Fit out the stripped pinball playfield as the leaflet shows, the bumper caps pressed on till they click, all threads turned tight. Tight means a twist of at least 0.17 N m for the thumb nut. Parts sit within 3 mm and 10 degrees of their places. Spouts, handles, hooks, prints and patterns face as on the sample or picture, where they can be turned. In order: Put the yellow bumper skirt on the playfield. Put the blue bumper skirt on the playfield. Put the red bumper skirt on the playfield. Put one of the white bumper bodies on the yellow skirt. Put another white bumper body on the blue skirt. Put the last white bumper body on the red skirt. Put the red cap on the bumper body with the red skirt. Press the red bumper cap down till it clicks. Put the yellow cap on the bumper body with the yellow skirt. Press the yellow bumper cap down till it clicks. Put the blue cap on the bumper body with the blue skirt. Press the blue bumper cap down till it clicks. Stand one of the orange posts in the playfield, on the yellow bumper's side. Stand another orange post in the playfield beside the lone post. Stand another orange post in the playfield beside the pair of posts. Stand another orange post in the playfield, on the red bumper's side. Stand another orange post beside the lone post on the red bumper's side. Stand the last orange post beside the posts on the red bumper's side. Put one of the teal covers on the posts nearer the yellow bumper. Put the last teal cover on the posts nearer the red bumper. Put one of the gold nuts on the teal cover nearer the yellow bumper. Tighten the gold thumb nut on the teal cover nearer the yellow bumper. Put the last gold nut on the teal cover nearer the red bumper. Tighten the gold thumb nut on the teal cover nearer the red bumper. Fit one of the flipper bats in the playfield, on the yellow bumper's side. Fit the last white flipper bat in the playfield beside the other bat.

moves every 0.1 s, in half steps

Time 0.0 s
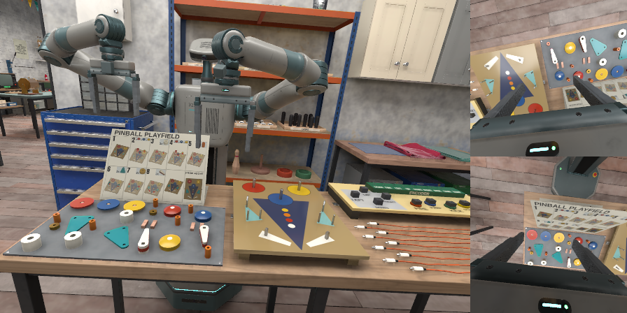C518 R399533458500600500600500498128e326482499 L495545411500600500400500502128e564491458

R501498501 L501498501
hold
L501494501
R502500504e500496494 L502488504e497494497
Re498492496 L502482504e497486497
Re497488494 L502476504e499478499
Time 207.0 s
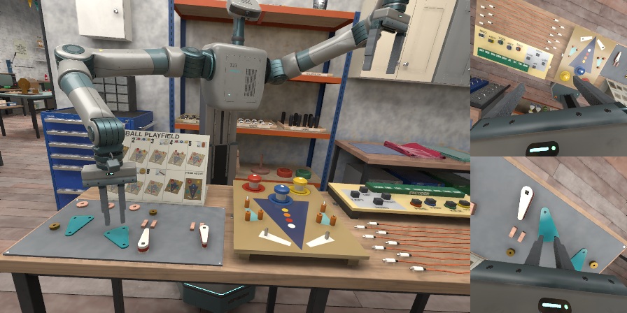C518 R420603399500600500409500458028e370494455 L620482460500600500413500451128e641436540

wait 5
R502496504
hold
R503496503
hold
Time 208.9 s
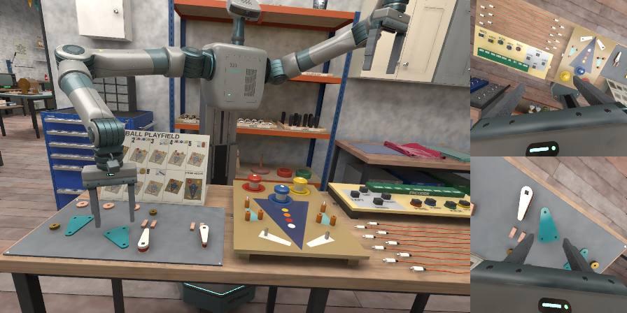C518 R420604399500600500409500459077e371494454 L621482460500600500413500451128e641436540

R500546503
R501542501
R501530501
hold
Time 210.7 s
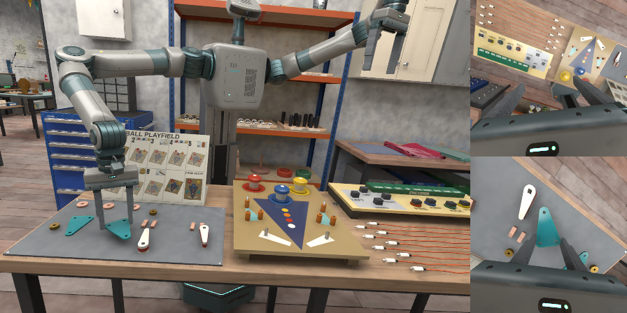C518 R421605399500600500411500454062e371494454 L620482460500600500413500451128e641436540

R564396510500456500500
R590410511500454500500
R610426513500452500500
R625446514500450500500
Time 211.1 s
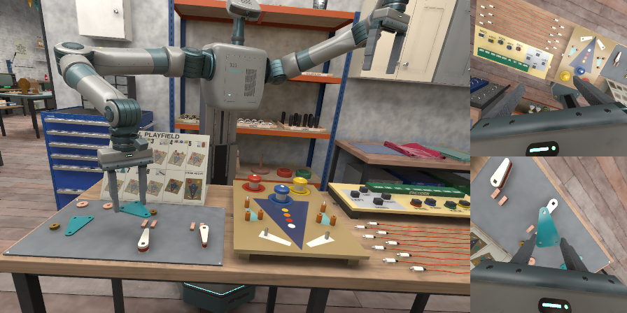C518 R433589400500600499426500432062e372492453 L621482460500600500413500451128e641436540

R635462515501448501500e570516434
R642476516500446500500e580518429
R648486518500446500500
R648492518500446500500
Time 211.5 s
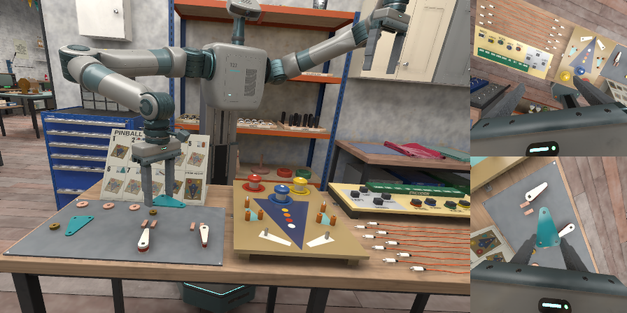C518 R454585402500600500448500414062e383495443 L621482460500600500413500451128e641436540

R648494518500448500500
R650496517500448500500
R650496517501448499500
R651498518500446497500e622520440
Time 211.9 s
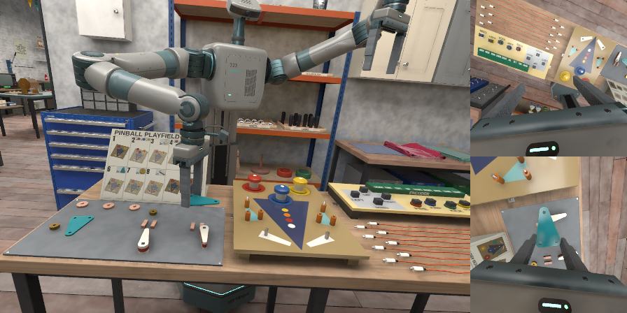C518 R477584405500600500474500403062e399499433 L621482460500600500413500451128e641436540

R650498517499446499500e629516444
R650498517499446499500e632514450
R648496518499446499500e641514455
R648496518500446500500
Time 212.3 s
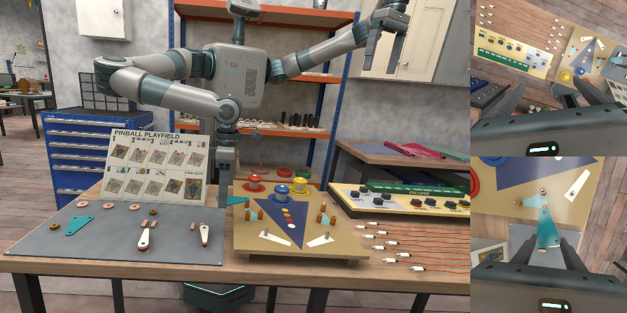C518 R500585407500600500503500400062e418501425 L621482460500600500413500451128e641436540

R648496518500446500500
R648498518499448499500
R648498518499448499500
R650498517499446499500
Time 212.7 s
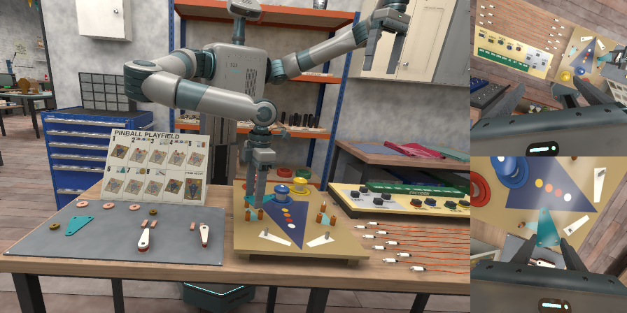C518 R520584409500600500528500404062e440503421 L621482460500600500413500451128e641436540

R650496517499446499500
R648496515499446499500
R647496517499448499500
R647498517499448499500
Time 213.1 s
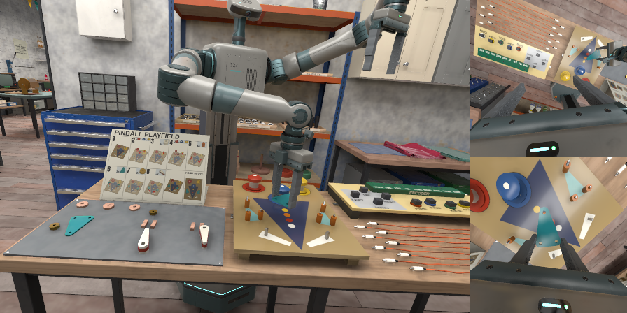C518 R546584412500600500557500418062e462504421 L621482460500600500413500451128e641436540

R644500517499448499500
R638500517499450499500
R630502515499452499500
R617506514499456499500
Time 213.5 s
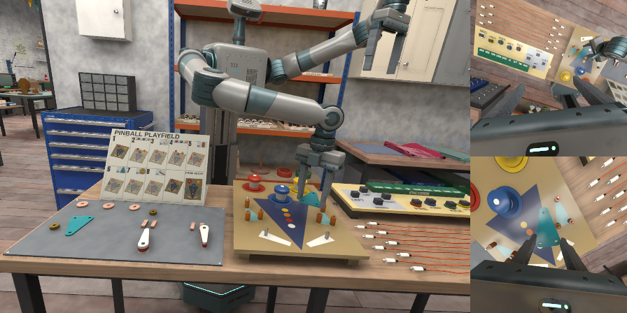C518 R566585414500600501575501434062e485504426 L621482460500600500413500451128e641436541

R601510511499462499500
R570518509499474499500
R540522507499484499500
R516520503
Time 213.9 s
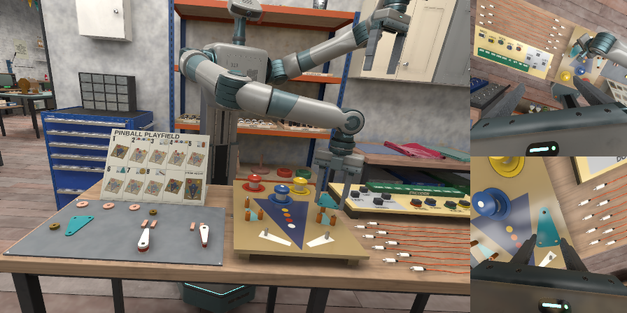C518 R582587416500600500587501450062e499505433 L621482460500600500413500451128e641436541

R501514501
hold
hold
hold
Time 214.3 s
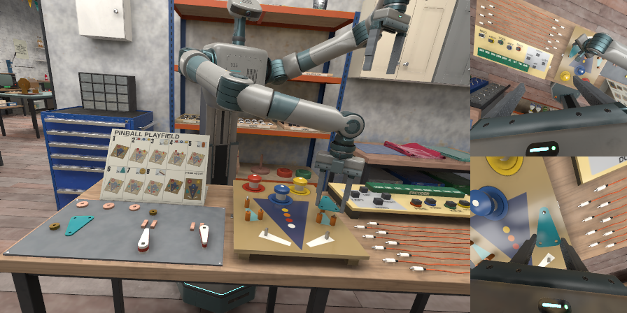C518 R582589416500600500587500451062e500506434 L621482460500600500413500451128e641436541

hold
hold
hold
R494498500
hold
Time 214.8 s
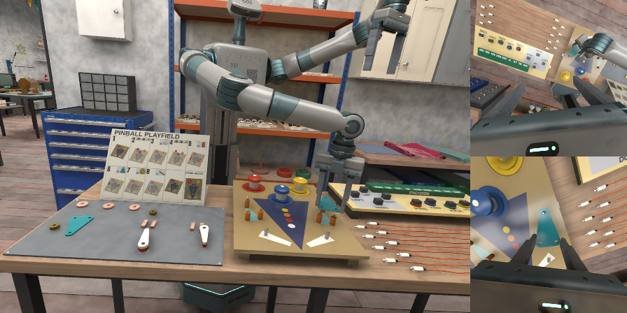C518 R582589416500600500587500451062e500506434 L621482460500600500413500451128e641436541

R494498500
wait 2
R496504502500498500500
R494512500
R496520499
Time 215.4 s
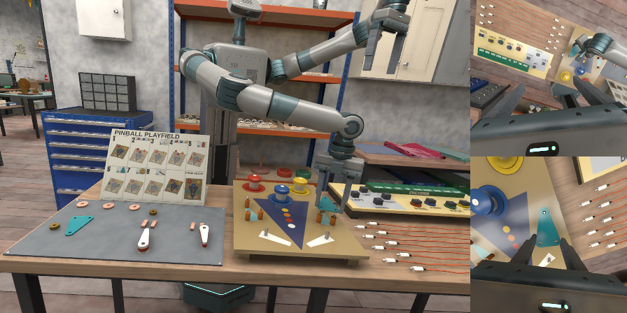C518 R582590416500600500587500452062e500506434 L621482460500600500413500451128e641436541

R497522500
R497522500
R496522502
R496516502
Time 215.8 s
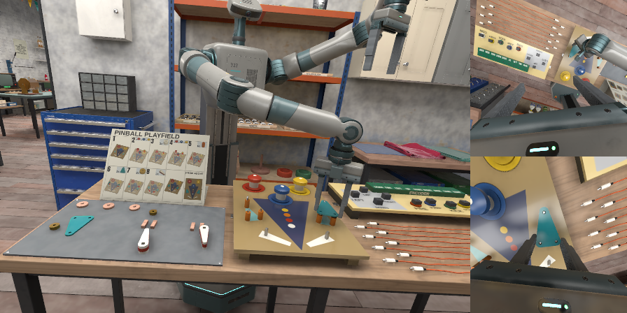C518 R582594416500600500588500452062e500508435 L621482460500600500413500451128e641436541

hold
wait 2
R497498500500500500515
hold
hold
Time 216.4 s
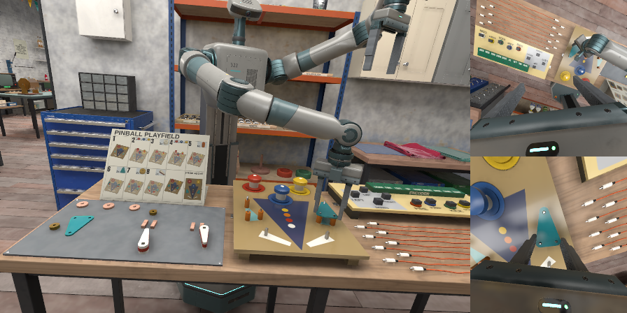C518 R582595416500600500588500452062e500509435 L621482460500600500413500451128e641436541

hold
hold
hold
R496496502
R492480503
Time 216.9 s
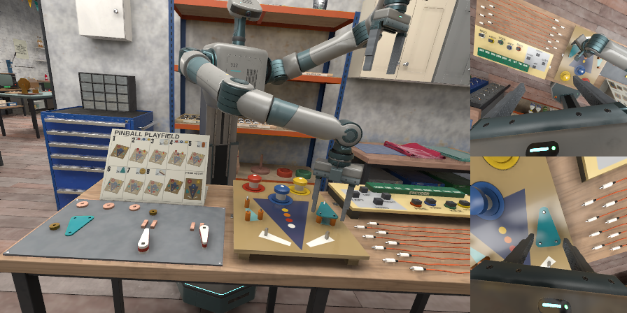C518 R582595416500600500588500452077e501509435 L621482460500600500413500451128e641436541

R482462502500498500500
R450454501500496500500
R415458501500494500500
R382470499500494500500
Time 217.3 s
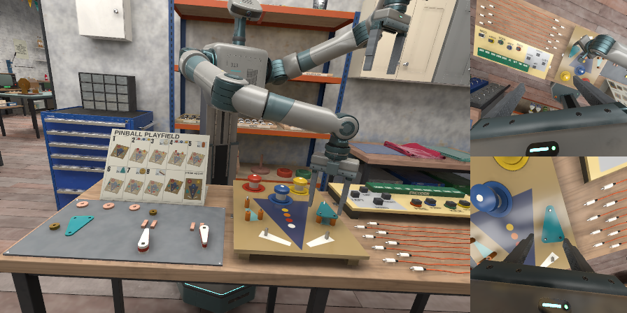C518 R577590416500600500588500453077e494506431 L621482460500600500413500451128e641436541

R363480500501494499500
R351488500501494499500
R347494502501492501500
R344496502501492501500
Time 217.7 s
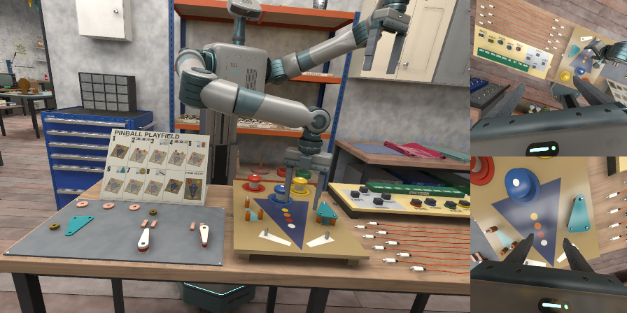C518 R555588415501600499590499456077e471504423 L621482460500600500413500451128e641436541

R343498504501492501500
R342500502501492501500
R342500502501492501500
R342500502501492501500
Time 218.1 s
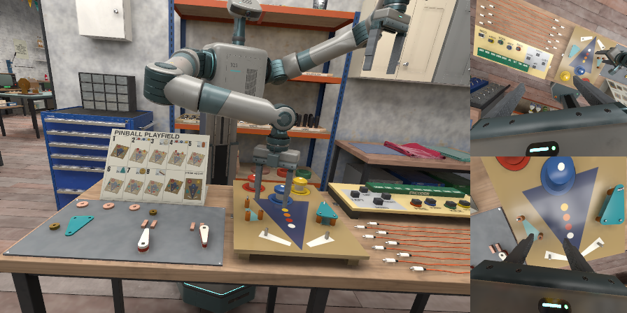C518 R532588415500600499592499461077e448503420 L621482460500600500413500451128e641436541

R342498502501492501500e359480513
R344498502501492501500
R344498502501492501500
R344498502501492501500
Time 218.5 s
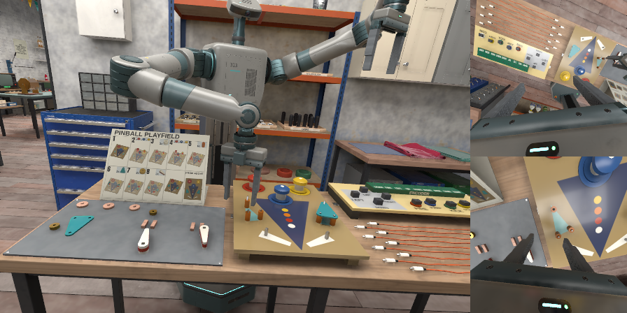C518 R511588414500600500593499464077e425500423 L621482460500600500413500451128e641436540

R344498502500492500500
R344498502500492500500
R344498502500492500500
R344498502501492501500
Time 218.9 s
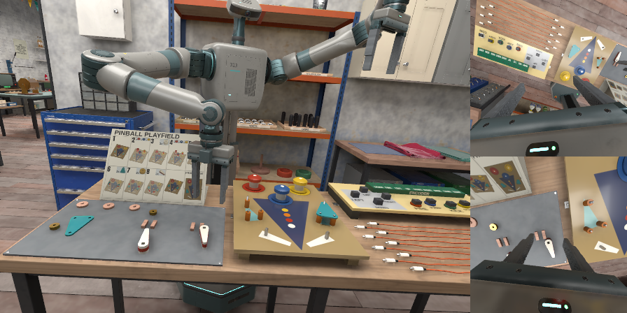C518 R484588414501600500595499469077e402497431 L621482460500600500413500451128e641436540

R344498502501492501500
R344498502501492501500
R346498501500492500500
R346498501499492501500
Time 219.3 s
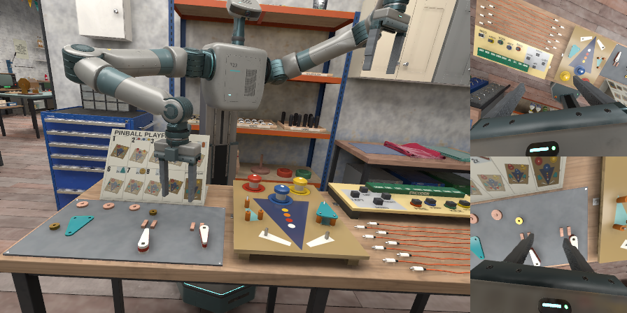C518 R463588414501600500596499472077e383494442 L621482460500600500413500451128e641436540

R346498501499492501500
R346498503499492501500
R344496502500492500500
R347496502500492500500
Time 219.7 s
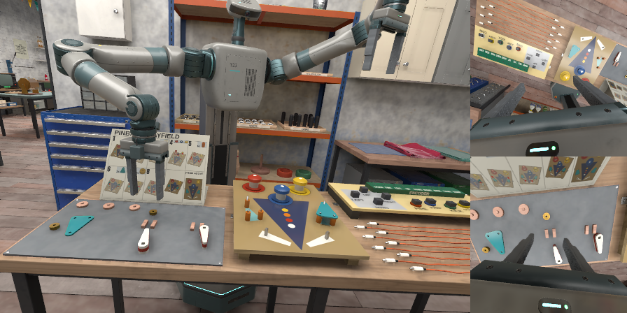C518 R439588413501600500597499477077e368489456 L620482460500600500413500451128e641436540

R346498501500492500500
R349500500499492501500
R350502502499494501500
R357508503500494503500
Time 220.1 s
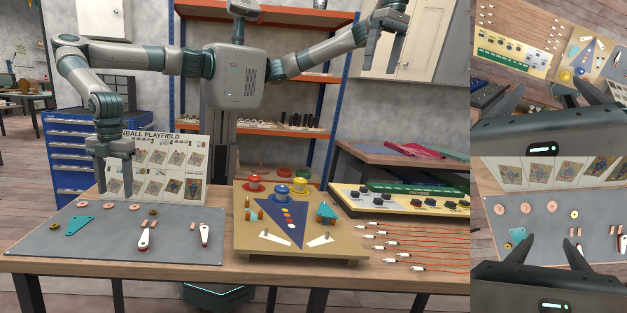C518 R412588412501600500598499482077e359484469 L620482460500600500413500451128e641436540

R366516502499494501500e470486551
R380528502499494501500e481494536 Le498506493
R395540502500494500500
R421552501500494500500
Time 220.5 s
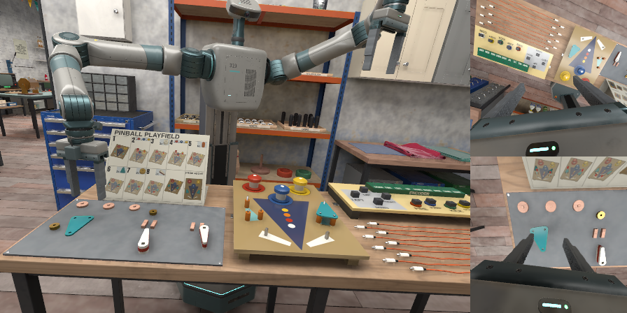C518 R394591412501600500599499484077e354482476 L620482460500600500413500451128e641436540

R444560503
R468556503499496501500
R485544502
R494528503
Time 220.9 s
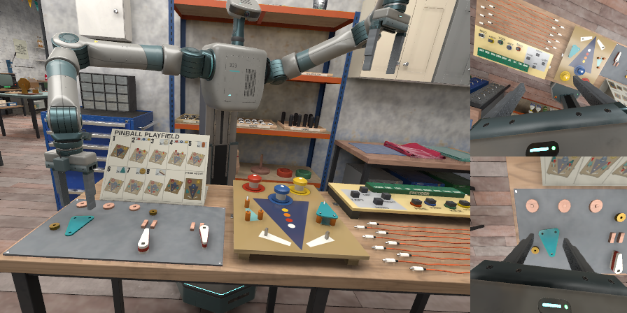C518 R385601412501600500599499487077e355483475 L620482460500600500413500451128e641436540

R500516503
R500506503
hold
hold
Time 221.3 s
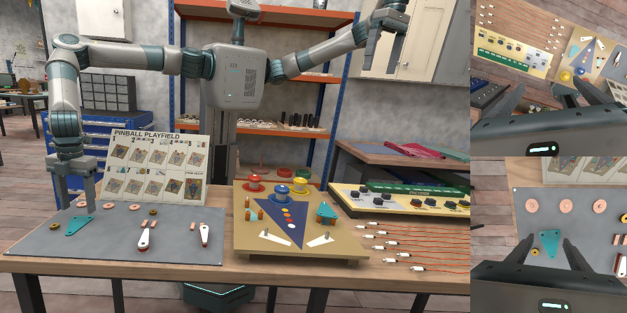C518 R385603412501600500599499487077e356484474 L620482460500600500413500451128e641436540

hold
hold
hold
R504496504
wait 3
